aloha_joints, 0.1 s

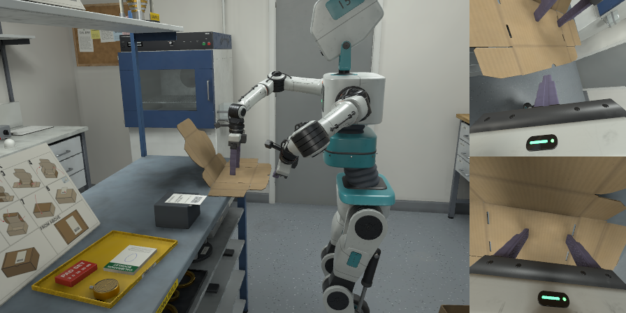R joints 99 13 -115 80 100 -67 62, 516 -54 895, 7 0 -100, 3 -100 0, 100. L joints 72 65 -109 141 30 -29 99, 322 50 909, 31 -70 -65, -15 -71 69, 0. Torso joints 393. Base. Camera 190 1562 1400, 19 -95 -26, -98 -19 -3
[1.248, 1.127, -1.905, 2.465, 0.524, -0.508, 1.728, 0.00, 1.728, 0.232, -2.015, 1.401, 1.744, -1.171, 1.083, 0.78, 0.393, 0.000, 0.000, 0.000]

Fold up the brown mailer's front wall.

[1.133, 1.076, -1.851, 2.442, 0.385, -0.574, 1.815, 0.00, 1.715, 0.231, -2.025, 1.398, 1.733, -1.155, 1.082, 0.78, 0.392, 0.000, 0.000, 0.000]
